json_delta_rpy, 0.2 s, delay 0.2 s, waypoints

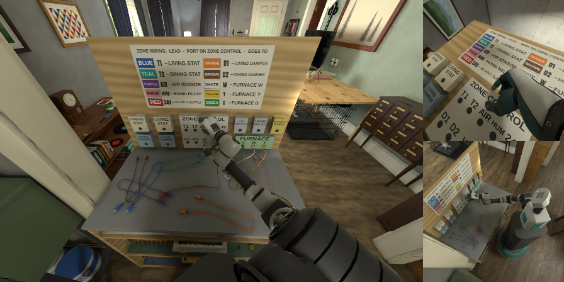R 597 -406 1136, 87 -11 -49, 50 6 87, 18, tips 15 24 125, 15 69 125, 7 44 74, -10 41 66, -21 39 60. Base. Head -38 39. Camera 60 -57 1554, 61 -47 -63, -61 -79 0

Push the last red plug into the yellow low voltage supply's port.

{"arm": {"position": {"x": -17.0, "y": 59.1, "z": -90.9}, "rotation": {"roll": 21.1, "pitch": 14.9, "yaw": 2.7}, "grip": 0.17, "thumb": {"thumb_x": 0.6, "thumb_y": 0.8, "thumb_z": -0.1}, "index": {"index_x": -0.2, "index_y": 0.3, "index_z": 0.4}, "middle": {"middle_x": 0.0, "middle_y": 0.1, "middle_z": 0.2}, "ring": {"ring_x": 0.0, "ring_y": 0.3, "ring_z": -0.5}, "little": {"little_x": 0.3, "little_y": 0.9, "little_z": -0.5}}, "base": {"forward": 0.1, "left": -0.1, "turn_left": 0.0}, "head": {"pan": -0.1, "tilt": 0.0}}
